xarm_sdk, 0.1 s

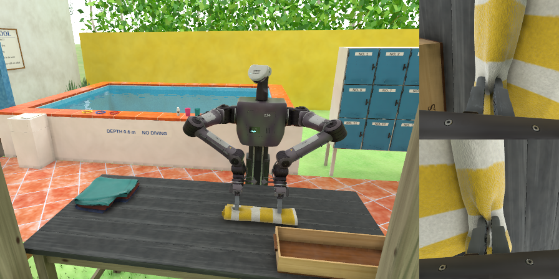R 466 -109 57, 51 0 -86, 86 0 51, 6. L 464 111 59, 51 0 -86, -86 0 -51, 11. Base. Camera 1750 -44 898, -93 -15 -34, -16 99 -1
right.set_servo_cartesian([466.0, -109.2, 57.3, 149.4, -0.2, 90.1])
right.set_gripper_position(47)
left.set_servo_cartesian([464.2, 110.6, 59.5, -149.4, -0.2, -89.8])
left.set_gripper_position(84)
base.move(0.0, 0.0, 0.0)

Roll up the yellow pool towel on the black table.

right.set_servo_cartesian([449.7, -108.7, 50.5, 143.6, 0.1, 90.2])
right.set_gripper_position(40)
left.set_servo_cartesian([449.0, 110.7, 52.7, -143.3, 0.1, -89.9])
left.set_gripper_position(60)
base.move(0.1, 0.0, 0.0)
